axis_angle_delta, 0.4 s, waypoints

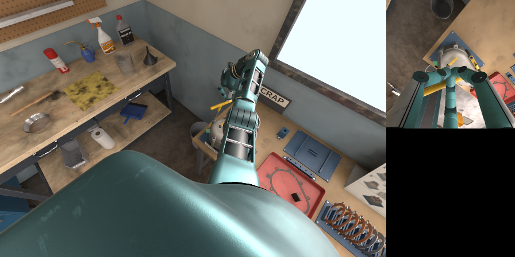R 574 323 296, 1 1 -100, 24 -97 0, 0, tips 0 -8 152, 7 4 152, -6 3 152. Base. Camera 77 51 888, 36 37 -86, 72 -69 0

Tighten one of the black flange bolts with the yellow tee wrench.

position: -2.8 2.5 2.0; rotation: -0.04 0.04 1.00 3.6; gripper: 5.3; thumb: 0.0 -3.3 0.1; index: 2.7 1.5 0.1; middle: -3.2 1.8 0.2
base: 0.0 0.0 -0.1
